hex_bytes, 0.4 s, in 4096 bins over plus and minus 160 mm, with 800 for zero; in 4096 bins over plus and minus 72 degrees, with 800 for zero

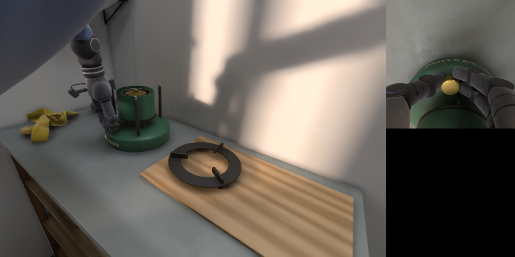R -275 317 620, 11 99 8, -60 0 80, 19, tips 0 -22 176, 15 13 175, -15 25 178. Camera 1239, 3 45 89, 100 -6 0

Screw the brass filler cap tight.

8008018007FA8027E0D8780075E82F80085481A8008BA82D
